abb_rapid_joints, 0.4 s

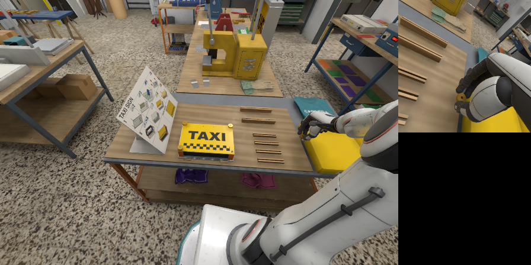R joints 36 14 114 45 31 -82, 592 -255 98, 6 3 -100, 100 -7 5, 16, tips 21 46 177, 35 83 178, 9 83 178, -14 59 81, -31 59 73. Torso joints 507. Base. Head 11 51. Camera 16 170 709, 62 13 -78, 20 -98 0
MoveAbsJ [35.6,13.8,114.1,44.6,31.2,-81.9], vmax, fine, tool0;
g_MoveTo 15.8;
Set_thumb [21.4,46.3,176.7];
Set_index [34.5,83.3,178.4];
Set_middle [9.0,83.5,178.2];
Set_ring [-13.7,58.7,80.6];
Set_little [-30.8,58.8,73.2];
Set_torso [507.4];
Set_base [0.0,0.0,0.0];
Set_head [11.5,50.8];

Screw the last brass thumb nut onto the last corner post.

MoveAbsJ [27.6,1.9,125.3,30.4,20.1,-48.9], vmax, fine, tool0;
g_MoveTo 0.9;
Set_thumb [23.3,62.6,171.9];
Set_index [32.6,74.4,175.5];
Set_middle [8.6,76.4,175.4];
Set_ring [-14.7,60.6,79.0];
Set_little [-30.7,59.7,72.6];
